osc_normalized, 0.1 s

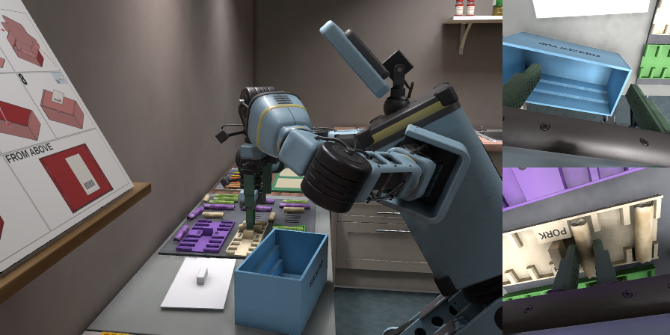R 534 44 39, 0 0 -100, 17 -99 0, 19. L 401 358 230, 0 0 -100, 0 -100 0, 110. Base. Camera 53 1369 519, 33 -92 -21, -94 -34 0

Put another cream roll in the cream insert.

[-0.002, 0.004, -0.017, 0.000, 0.000, 0.000, 0.65, 0.000, 0.000, 0.000, 0.000, 0.000, 0.000, -1.00, 0.000, 0.000, 0.000]
